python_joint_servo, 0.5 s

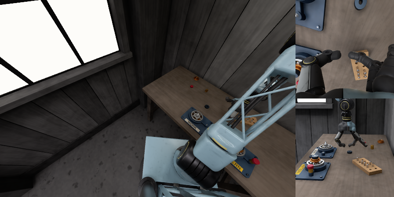R joints 36 30 -14 118 13 34 -27, 443 -418 959, -1 0 -100, 85 -52 -1, 19, tips 0 -22 158, 30 124 157, 0 20 160, -30 124 158. Torso joints 547. Base. Camera 13 210 1689, 58 5 -81, 9 -100 0
arm.servo_j([0.624, 0.529, -0.248, 2.054, 0.219, 0.591, -0.476])
arm.gripper.move(0.019)
arm.move_thumb(0.000, -0.022, 0.158)
arm.move_index(0.030, 0.124, 0.157)
arm.move_middle(0.000, 0.020, 0.160)
arm.move_ring(-0.030, 0.124, 0.158)
torso.move(0.547)
base.move(0.000, 0.000, 0.000)

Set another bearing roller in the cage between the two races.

arm.servo_j([0.800, 0.658, -0.205, 1.820, 0.190, 0.681, -0.693])
arm.move_thumb(0.000, -0.023, 0.158)
